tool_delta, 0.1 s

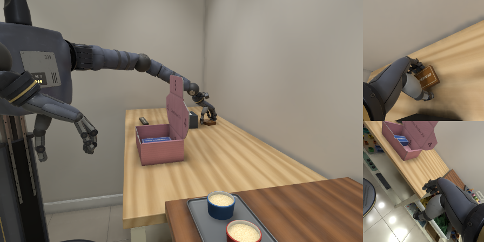R -255 187 476, 0 100 0, 80 0 59, 72, tips 15 3 125, 21 91 125, 4 90 125, -12 91 122, -28 90 109. L 159 340 1334, 0 100 -1, -84 -1 -54, 75, tips 15 -2 124, 21 -92 125, 4 -91 125, -12 -92 122, -27 -91 109. Base. Camera 357, 0 25 97, 100 0 0

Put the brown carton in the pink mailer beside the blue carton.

R500500500t500500500i500500500m500500500r500500500l500502499 L500499501500500500500t500499500i500501500m500500500r500500500l499497499 B500500500
